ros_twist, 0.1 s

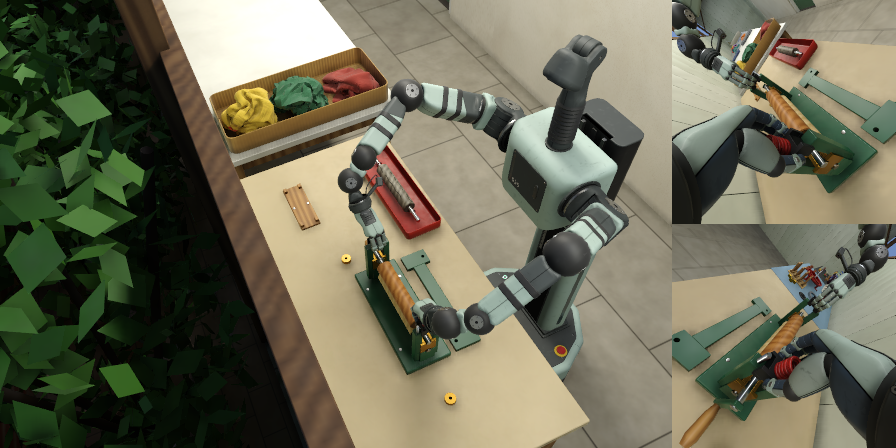R 537 -97 194, -8 1 -100, -4 100 1, 28, tips 12 18 104, 18 58 105, 4 58 105, -11 58 102. L 535 201 195, 1 -1 -100, 4 100 -1, 28, tips 13 -18 104, 17 -58 106, 3 -58 105, -11 -58 102. Base. Camera 914 783 1487, -18 -60 -78, -92 39 -9

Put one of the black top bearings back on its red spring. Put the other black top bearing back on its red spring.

right_twist: {linear: {x: -0.004, y: -0.001, z: -0.104}, angular: {x: 0.00, y: 0.00, z: 0.00}}
right_gripper: {position: 0.013}
right_thumb: {thumb_x: 0.000, thumb_y: 0.000, thumb_z: 0.000}
right_index: {index_x: 0.000, index_y: 0.000, index_z: 0.000}
right_middle: {middle_x: 0.000, middle_y: 0.000, middle_z: 0.000}
right_ring: {ring_x: 0.000, ring_y: 0.000, ring_z: 0.000}
left_twist: {linear: {x: -0.003, y: -0.002, z: -0.106}, angular: {x: 0.02, y: -0.07, z: 0.00}}
left_gripper: {position: 0.013}
left_thumb: {thumb_x: 0.000, thumb_y: 0.000, thumb_z: 0.000}
left_index: {index_x: 0.000, index_y: 0.000, index_z: 0.000}
left_middle: {middle_x: 0.000, middle_y: 0.000, middle_z: 0.000}
left_ring: {ring_x: 0.000, ring_y: 0.000, ring_z: 0.000}
cmd_vel: {linear: {x: 0.000, y: 0.000}, angular: {z: 0.00}}
